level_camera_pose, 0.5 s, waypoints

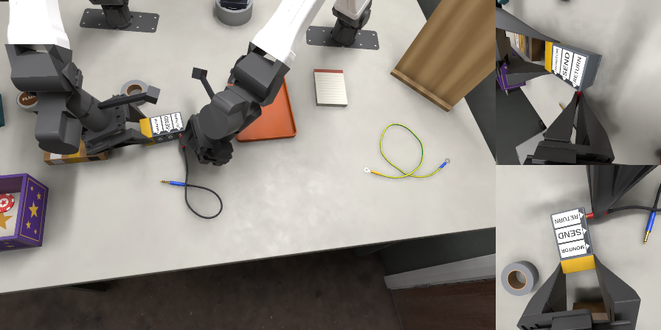R -185 618 355, 34 94 9, 26 0 -97, 50. L -101 620 333, -62 75 -21, 73 66 20, 7. Camera 1446, 5 91 41, 100 -6 0
R454655339534594509526500403050 L475655333438575479573566520007

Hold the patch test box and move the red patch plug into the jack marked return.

R454655339535593509524500403040 L475655333437575479572566521022
